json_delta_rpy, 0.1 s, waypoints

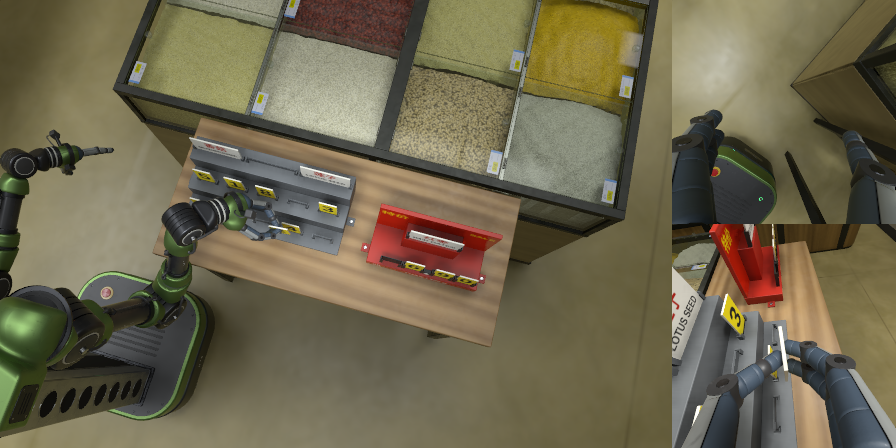R 430 -518 935, 2 -74 -67, -100 0 -3, 0, tips 0 -8 144, 12 7 146, -12 7 146. L 531 159 661, 28 -1 -96, 59 -78 18, 126, tips 0 75 145, 12 -74 147, -12 -74 147. Base. Camera 191 -761 2210, 22 8 -97, 27 -96 -1

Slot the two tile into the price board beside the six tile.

{"right": {"position": {"x": -2.9, "y": -63.2, "z": 0.0}, "rotation": {"roll": -0.6, "pitch": -0.6, "yaw": 2.3}, "thumb": {"thumb_x": 0.0, "thumb_y": 24.0, "thumb_z": -14.0}, "index": {"index_x": 0.0, "index_y": -21.3, "index_z": -11.4}, "middle": {"middle_x": 0.0, "middle_y": -19.9, "middle_z": -10.3}}, "left": {"position": {"x": 0.1, "y": 0.2, "z": -0.1}, "rotation": {"roll": 0.3, "pitch": 0.3, "yaw": 0.6}}, "base": {"forward": 0.2, "left": 0.7, "turn_left": 0.0}}
